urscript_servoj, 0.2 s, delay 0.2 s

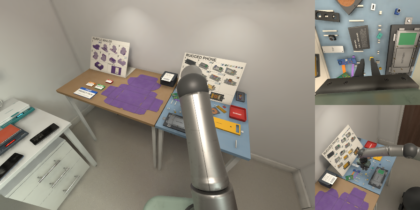R joints -15 53 -28 72 25 63 90, 676 -1 63, -2 0 -100, -97 26 2, 18. Torso joints 526. Base. Camera 14 156 690, 71 5 -70, 7 -100 0
servoj([-0.2677, 0.9219, -0.4824, 1.2521, 0.4303, 1.0915, 1.5758])
rq_move(214)
set_torso([0.526])
set_base([0.000, 0.000, 0.0000])

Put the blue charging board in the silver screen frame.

servoj([-0.1198, 1.1717, -0.4558, 0.7279, 0.4310, 1.3380, 1.6046])
